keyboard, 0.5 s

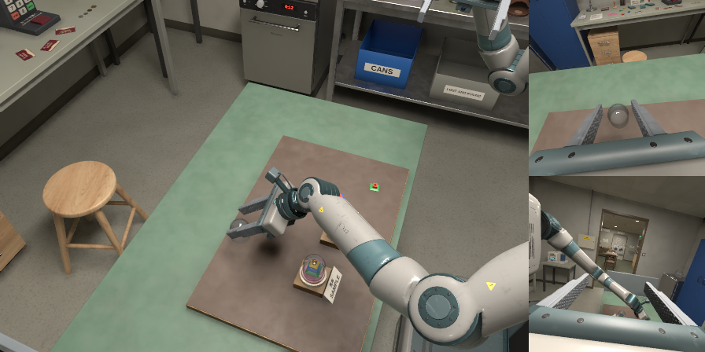R 375 436 791, -45 7 -89, -89 -4 45, 128. L -80 868 626, -69 68 25, 34 0 94, 66. Camera 947, -1 74 67, 100 2 0

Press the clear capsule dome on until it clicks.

L> f18 s1
